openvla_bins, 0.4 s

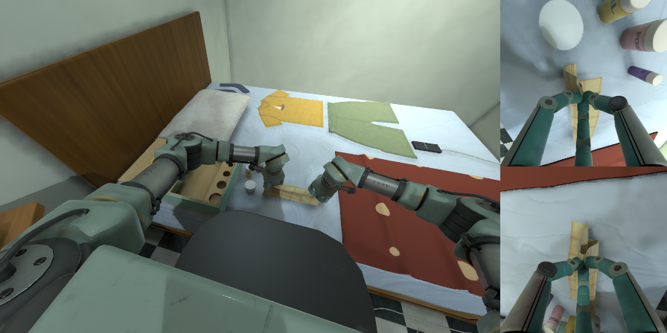R 291 120 724, 7 45 89, -72 64 -27, 0, tips 0 -9 145, 8 5 146, -6 3 146. L 99 76 761, 7 46 89, -23 -86 46, 0, tips 0 7 146, 7 -6 145, -4 -3 144. Base. Camera 1214, 0 -64 -77

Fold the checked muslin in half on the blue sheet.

117 172 124 141 130 126 0 128 128 128 128 128 128 128 128 128 117 173 123 140 131 126 0 128 128 128 128 128 128 128 128 128 128 128 128
